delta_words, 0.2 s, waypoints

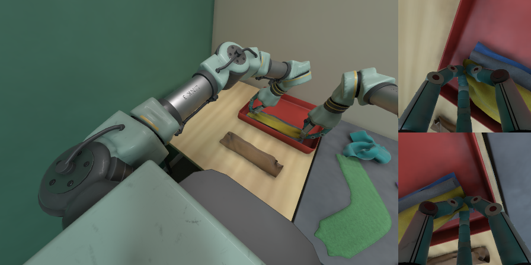R 453 446 351, 0 100 0, -11 0 -99, 3, tips 0 -11 146, 7 2 147, -9 5 147. L 270 444 515, -26 92 30, 95 19 24, 1, tips 0 11 147, 5 -5 148, -5 -5 148. Base. Camera 481, 0 77 64, 100 0 0

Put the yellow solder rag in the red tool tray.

R right 1 down 3 open 1t500513493i480491486m519490487 L down 3 tipleft 1 open 5t500485492i482512487m519513486 B500500500
